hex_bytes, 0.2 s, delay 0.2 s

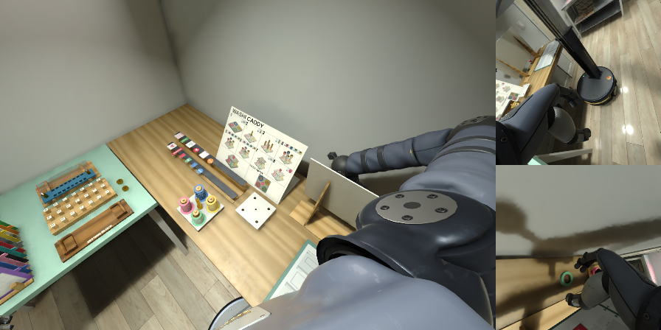R 407 696 389, -6 97 -23, 99 8 9, 53, tips 15 13 125, 24 81 126, 7 81 125, -10 40 66, -22 40 59. L -608 644 -29, 0 100 0, -98 0 18, 53, tips 15 -13 125, 24 -81 126, 6 -81 125, -10 -40 66, -22 -39 60. Base. Head -32 50. Camera 798, 0 77 64, 100 0 0

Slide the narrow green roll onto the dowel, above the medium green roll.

7D783584980D805838711800800800800800800800800800800800800800800800800800800800800800733800800800800800800800800800800800800800800800800800800800800
